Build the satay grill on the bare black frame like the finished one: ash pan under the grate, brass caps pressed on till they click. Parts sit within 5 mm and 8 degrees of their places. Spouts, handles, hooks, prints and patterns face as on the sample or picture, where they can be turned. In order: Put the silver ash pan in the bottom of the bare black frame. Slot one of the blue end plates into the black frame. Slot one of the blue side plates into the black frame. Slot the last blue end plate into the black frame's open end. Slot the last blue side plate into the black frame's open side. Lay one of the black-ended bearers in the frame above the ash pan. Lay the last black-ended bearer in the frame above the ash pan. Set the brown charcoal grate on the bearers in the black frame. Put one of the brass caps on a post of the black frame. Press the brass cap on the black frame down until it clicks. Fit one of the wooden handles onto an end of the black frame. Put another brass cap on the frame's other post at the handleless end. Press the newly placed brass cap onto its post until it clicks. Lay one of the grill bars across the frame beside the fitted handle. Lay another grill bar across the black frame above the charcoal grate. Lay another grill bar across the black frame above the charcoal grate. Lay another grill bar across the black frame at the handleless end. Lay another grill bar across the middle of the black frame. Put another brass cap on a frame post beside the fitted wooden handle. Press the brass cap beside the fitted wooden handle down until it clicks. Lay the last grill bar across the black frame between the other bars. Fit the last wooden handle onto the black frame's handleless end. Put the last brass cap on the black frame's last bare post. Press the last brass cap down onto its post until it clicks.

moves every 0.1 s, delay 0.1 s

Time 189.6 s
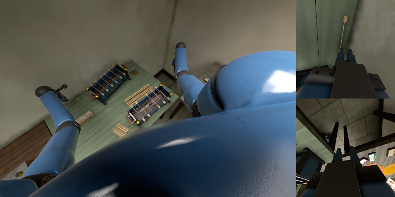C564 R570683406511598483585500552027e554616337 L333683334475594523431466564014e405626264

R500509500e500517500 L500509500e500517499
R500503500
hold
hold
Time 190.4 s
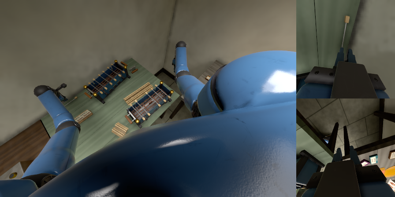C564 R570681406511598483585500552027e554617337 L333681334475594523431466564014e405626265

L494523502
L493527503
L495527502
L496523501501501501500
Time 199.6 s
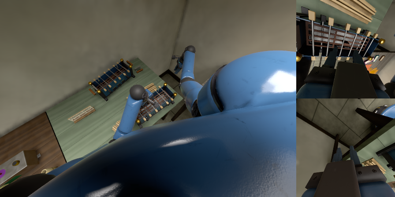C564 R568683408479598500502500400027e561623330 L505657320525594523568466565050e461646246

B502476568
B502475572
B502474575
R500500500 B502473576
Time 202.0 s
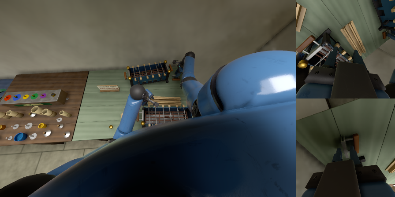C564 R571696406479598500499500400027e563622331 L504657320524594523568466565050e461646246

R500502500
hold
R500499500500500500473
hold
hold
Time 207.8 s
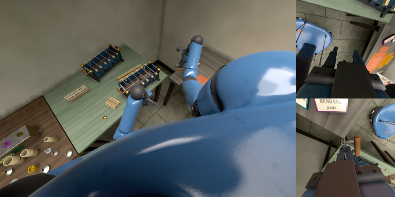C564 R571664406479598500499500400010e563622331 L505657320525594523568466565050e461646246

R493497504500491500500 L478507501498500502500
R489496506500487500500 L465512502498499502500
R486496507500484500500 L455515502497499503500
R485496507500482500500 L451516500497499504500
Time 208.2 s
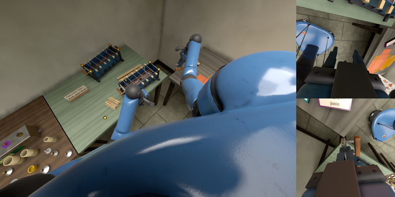C564 R569663408479598497511500401010e562620333 L495660320522595521568469566050e457646245

R486496507500482500500 L451517499496499504500
R486496507500482500500 L451517497496499504500
R486496506500481500500 L451517495496499505500
R485495506501481500500 L451517492497499505500
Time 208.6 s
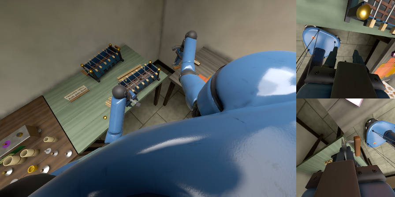C564 R562662411480598491538500408010e559614338 L474668320517597516569477569050e452648241

R485495505501482500500 L450517491497499504500
R485496504500482500500 L451517489496499504500
R486496504500482500500 L452517488496499505500
R486496504500482500500 L453517486496499505500
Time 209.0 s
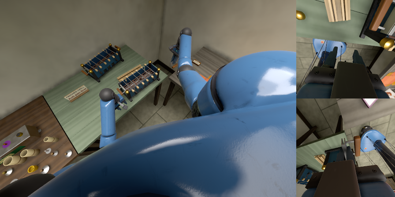C564 R556660413484598487563500422010e556610342 L452675316511599511569485571050e448649236

R486496504500482500500 L453517484496499504500
R485496503500481500500 L454516482496499504500
R485496503500481500500 L455516481497499504500
R485496502500482500500 L460514481497499504500
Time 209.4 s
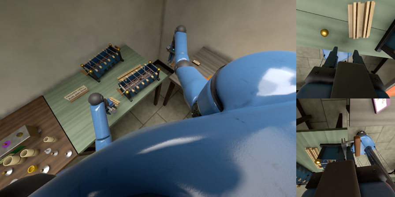C564 R549659415488598482583500444010e551605346 L431683309505600505569493572050e446649232

R486495501500482500500 L466512483497499504500
R486496501500482500500 L475509487498500503500
R486497501500482500500 L484506491498500502500
R485496500500482500500 L493502496
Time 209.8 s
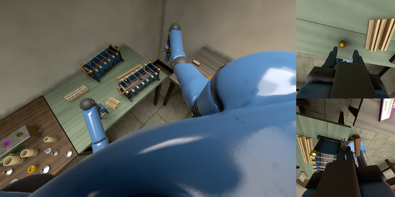C564 R543657416493598480595500469010e546601348 L416689302501600501568499573050e445650230

R485496500500481500500 L498500499
R485497499500481500500
R485497498500482500500
R485497498500482500500
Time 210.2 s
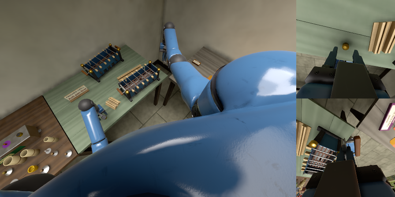C564 R536656416499598479600500498010e541599349 L414689301500600500568500573050e445650230

R485498498500482500500
R485498498500481500500
R485498497500481500500
R484499497500482500500
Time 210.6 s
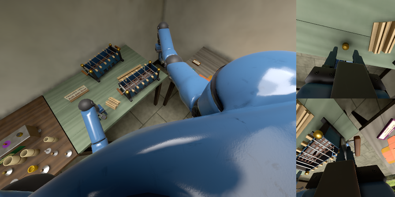C564 R529655415506598479596500526010e536599348 L414689301500600500568500573050e445650230

R485500496500482500500
R485501496501482500500
R485504495500482500500
R487510495500485500500
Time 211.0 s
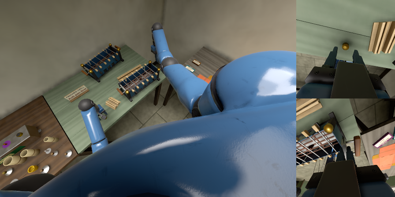C564 R523655414511598482585500552010e531602346 L414689301500600500568500573050e445650230

R490516496500489500500
R494518498500493500500
R499516500
R501509500
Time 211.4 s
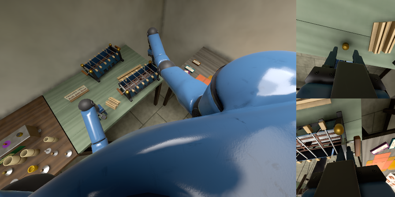C564 R518662412514598484574500567010e528605344 L414689301500600500568500573050e445650230

R500502500
R500500500
hold
hold
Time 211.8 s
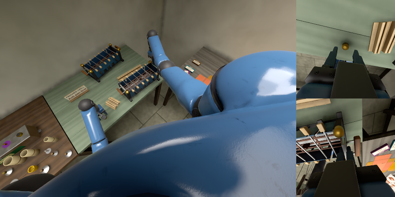C564 R518664412514598484574500567010e528605344 L414689301500600500568500573050e445650230

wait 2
R499499499
R498500497
R497500495
R497501496
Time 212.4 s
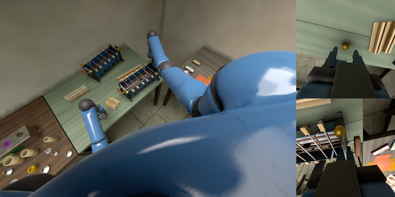C564 R517664412514598484574500567010e528605343 L414689301500600500568500573050e445650230

R498501498
R499502499
R500503500
R500503500
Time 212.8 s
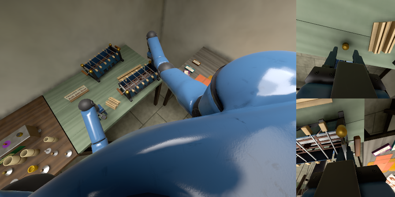C564 R517665411514598484574500567010e528607342 L414689301500600500568500573050e445650230

R500503500
R500504500
R500505500
R500504500
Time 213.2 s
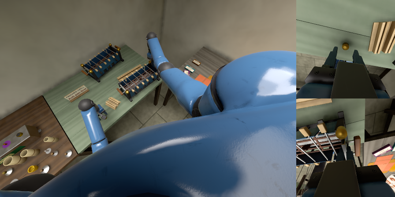C564 R517667411514598484574500567010e528606343 L414689301500600500568500573050e445650230

R500504499
R500505499
R500506500
R500505500
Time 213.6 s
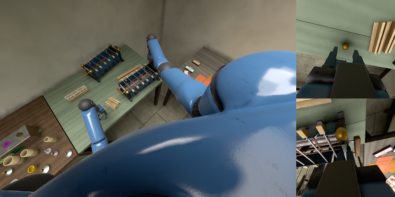C564 R517670411514598484574500567010e528606343 L414689301500600500568500573050e445650230

R500504500
R500505500
R500505500
hold
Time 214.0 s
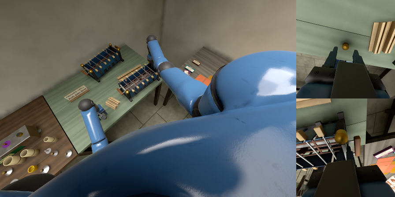C564 R517672411514598484574500567010e527606343 L414689301500600500568500573050e445650230

hold
R500500500500500500510 L500507500
R500500499500500500509 L501514500
L501519499501499500500
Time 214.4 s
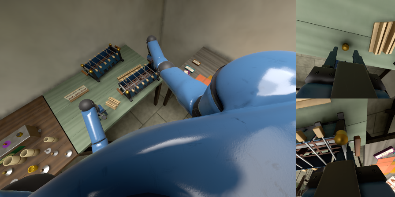C564 R517673411514598484574500567012e527605343 L414692301500600500568500573050e445650229

L500520499
L500516500
L500511500
hold
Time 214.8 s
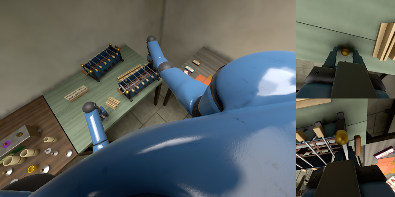C564 R517673411514598484574500567019e527606343 L414699301500600500567500574050e446650228

L500501500
L500500500500500501460
L500500500500500500460
L500499500500500500460
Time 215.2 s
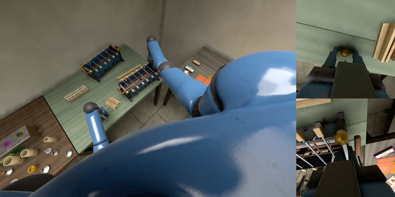C564 R517673411514598484574500567019e527606343 L414700301499600500567500574050e446650227

hold
L500500499500500500461
hold
hold
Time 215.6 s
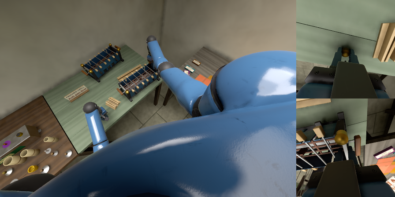C564 R517673411514598484574500567019e527606343 L414700301500600500567500574025e446650227

L500500500
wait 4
R500488500 L500492505
R501476500501500500500 L501484512500501500500
R502473498505500502500 L502480523
R504475495508500504500 L503479532500501500500
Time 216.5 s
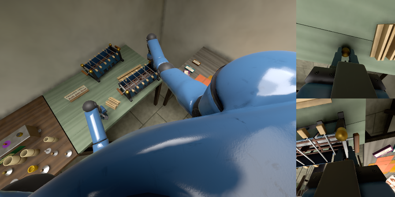C564 R517668411514598485574500567019e528607342 L414697303500600500568500573025e445650230

R506481491511499505500 L505478538500502500500
R509489487514499506500 L507476541500502500500
R513496479515500508500 L510475543500502500500
R517500471515500511500 L513474543501502500500
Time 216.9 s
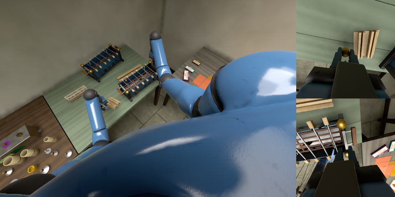C564 R519659407507600502574494567019e532622331 L416687319499600500570500572025e441646245

R520503464514500512500 L515473541501502500500
R522506459513499513500 L517472541
R522508459509499512500 L520473540500502500500
R520509461503498510500 L523474539
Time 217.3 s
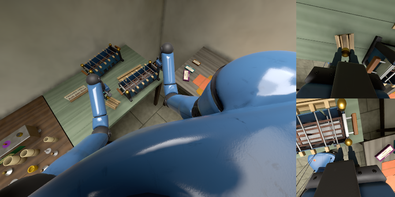C564 R527660392489597524575492566019e542640308 L423676338499600500571500570025e439639263

R515509469498497507500 L525474538501502500500
R509508481495498504500 L527474537501502499500
R504506491495499502500 L527477534500502499500
R501503497 L526482529500502500500
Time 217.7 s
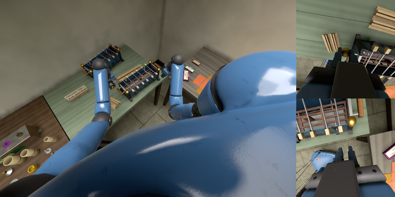C564 R534663379477595523573501568019e546646295 L434664355500600500574500568025e442629279

L520492520
L511504510
L503509503
L500505500
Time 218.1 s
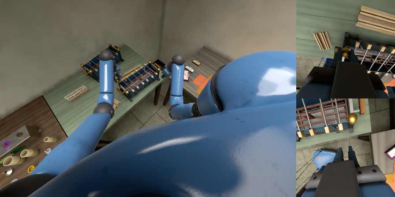C564 R534664378477595521573503568019e546646295 L442661364499600500575500566025e446622287

hold
L500500500
hold
hold
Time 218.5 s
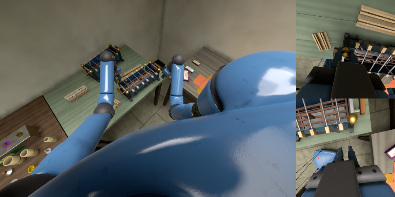C564 R535664378477595521573503568019e547646295 L442662365500600500575500566025e446622287

hold
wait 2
L500503500
L500506500
L500506499
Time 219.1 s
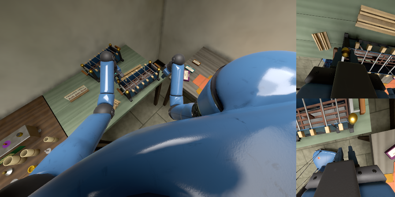C564 R534664378477595521573503568019e547646295 L442663365500600500575500566025e446622287

L500505499
L500505500
L500505500
L500505500
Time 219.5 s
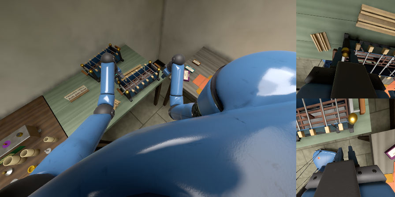C564 R534664378477595521573503568019e547646295 L442666365500600500575500566025e446623286

L500506499500500500510
hold
hold
hold
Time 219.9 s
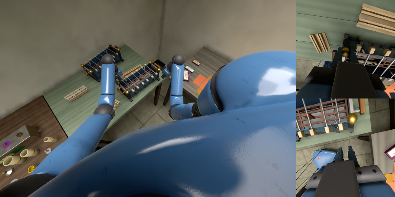C564 R534664378477595521573503568019e547646295 L442668365500600500575500566025e446623286

L500500500
hold
hold
hold
L500494500
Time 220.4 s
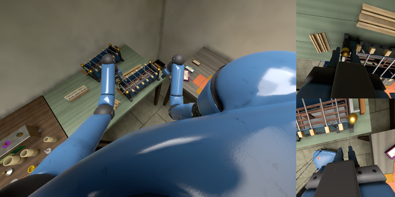C564 R534664378477595521573503568019e547646295 L442668365500600500575500566035e446623286

L500489500
L501487500
L503488502
L509493507
